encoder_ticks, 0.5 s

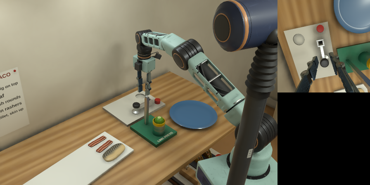R joints -24 59 -23 51 20 75 69, 670 162 134, -2 -1 -100, -89 -45 2, 38. Torso joints 407. Base. Camera -643 655 1025, 79 -28 -54, -33 -94 1
1776,2716,1786,2627,2277,2896,2830,38,407,0,0,2048

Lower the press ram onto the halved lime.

1775,2745,1787,2638,2292,2850,2870,38,407,0,0,2048
